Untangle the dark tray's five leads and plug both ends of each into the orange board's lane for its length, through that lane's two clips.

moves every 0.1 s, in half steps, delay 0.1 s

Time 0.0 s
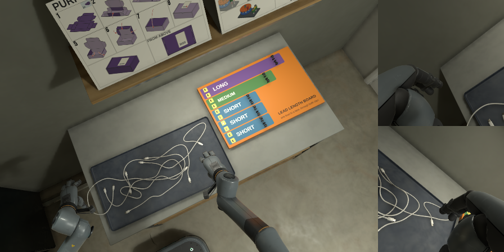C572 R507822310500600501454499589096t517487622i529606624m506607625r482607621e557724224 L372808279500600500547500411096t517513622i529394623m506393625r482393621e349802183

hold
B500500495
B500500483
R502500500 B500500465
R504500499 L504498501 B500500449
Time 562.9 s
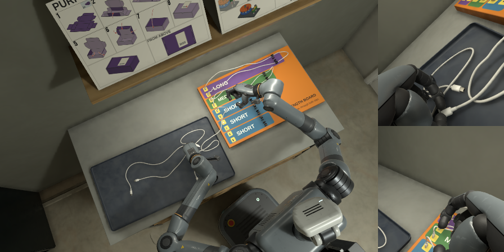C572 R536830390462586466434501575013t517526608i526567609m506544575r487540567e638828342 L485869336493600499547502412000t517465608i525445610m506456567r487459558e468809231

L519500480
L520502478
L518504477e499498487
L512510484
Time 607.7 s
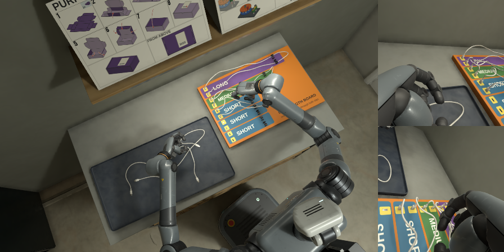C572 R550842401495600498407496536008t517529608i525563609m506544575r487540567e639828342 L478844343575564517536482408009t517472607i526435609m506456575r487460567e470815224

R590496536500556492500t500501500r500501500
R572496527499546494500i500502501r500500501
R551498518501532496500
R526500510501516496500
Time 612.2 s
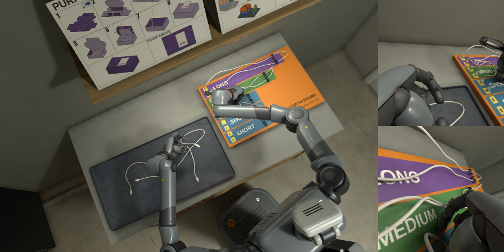C572 R542866407523596482558502582007t517530608i525563609m506544575r487540567e599802358 L478845343575564517536482408009t517472607i526435609m506456575r487460567e470815224

R499506498
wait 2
Rt500502500i500497500
Rt500505500i500495500
hold
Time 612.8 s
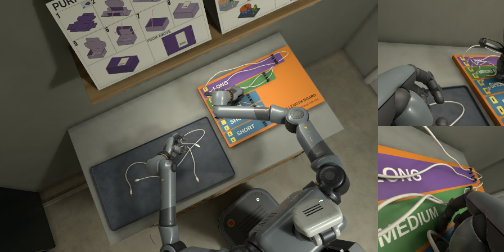C572 R542867407523596482558502581006t517531608i525563609m506544575r487540567e598803358 L478845343575564517536482408009t517472607i526435609m506456575r487460567e470815224

Ri500495500
Rt500502500i500495500
Rt500502500i500495500
Rt500503500i500495500
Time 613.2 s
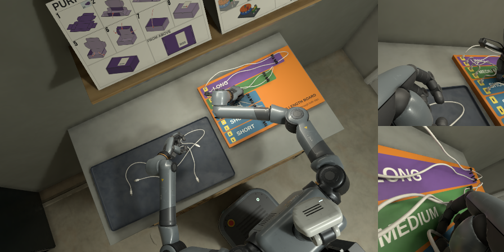C572 R542867407523596482558502581000t518535608i525556609m506544575r487540567e598803358 L478845343575564517536482408009t517472607i526435609m506456575r487460567e470815224

Rt500504500i500495500
Rt500504500i500495499
Rt500505499i500494498
Rt500502499i500498499
Rt500504497i500495497m500500499r500500498
Rm500500497r500500497
hold
Rm500500497r500500497
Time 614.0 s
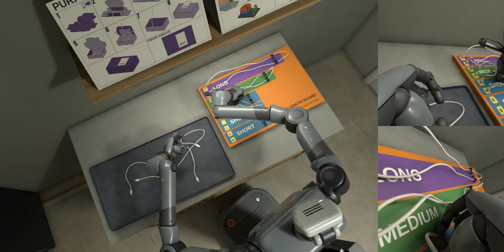C572 R542867407523596482558502581000t518537608i524551609m506544573r487540565e598803358 L478845343575564517536482408009t517472607i526435609m506456575r487460567e470815224

Rt500505498m500500497r500500497
Rm500500497r500500497
R500496500m500500497r500500497
R500478500m500500497r500500497
R500460500500498500500i499495497m500500497
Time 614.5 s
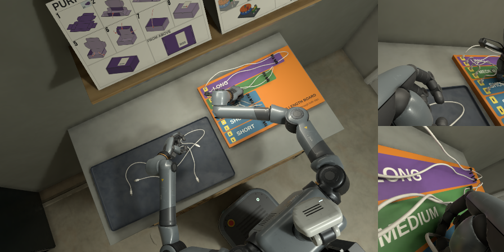C572 R542867407523596482558502582000t518537608i524551609m506544569r487540561e598803358 L478845343575564517536482408009t517472607i526435609m506456575r487460567e470815224

R504454501500490502500t500506498m500500497r500501498
R507456504501482502500r500501498
R517462508501466504500m500501498e557472520
R524468510501454506500r500501499
